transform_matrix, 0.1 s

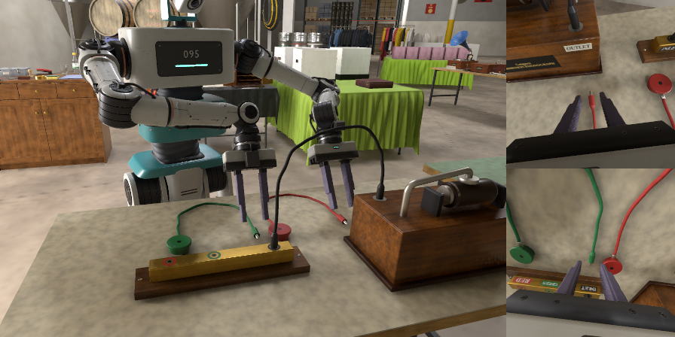R 497 9 852, 42 -13 -90, 30 96 0, 44. L 556 251 853, 52 -12 -85, -23 -97 0, 44. Base. Camera 1171 -403 1280, -80 48 -35, 51 86 1
right matrix: -0.856 0.296 0.423 0.497 0.264 0.955 -0.134 0.009 -0.444 -0.003 -0.896 0.852; gripper: 0.044
left matrix: 0.823 -0.233 0.518 0.556 -0.197 -0.972 -0.125 0.251 0.533 0.000 -0.846 0.853; gripper: 0.044
base: 0.000 0.000 0.000

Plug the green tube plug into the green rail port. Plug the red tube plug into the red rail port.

right matrix: -0.860 0.296 0.417 0.496 0.266 0.955 -0.130 0.011 -0.436 -0.001 -0.900 0.843; gripper: 0.030
left matrix: 0.823 -0.234 0.518 0.556 -0.198 -0.972 -0.125 0.251 0.533 0.000 -0.846 0.844
